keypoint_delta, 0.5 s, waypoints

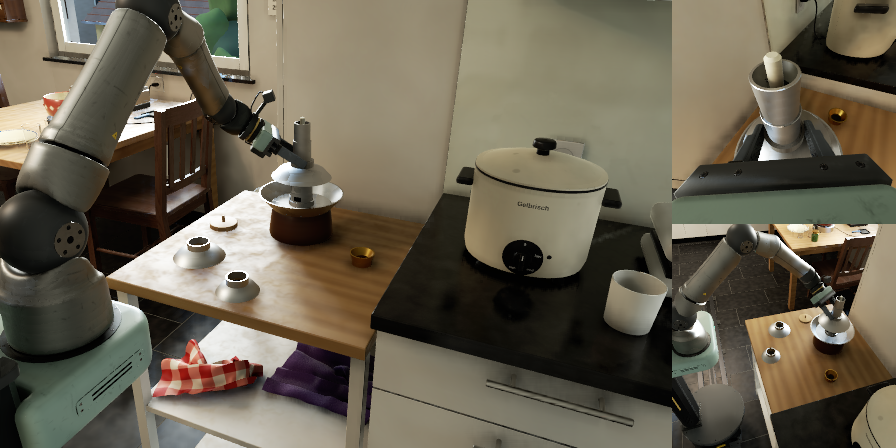R -73 391 1214, 82 56 12, 14 0 -99, 56. Base. Camera 1411, 2 42 91, 100 -4 0

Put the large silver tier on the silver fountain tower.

R500533500502500485498500516
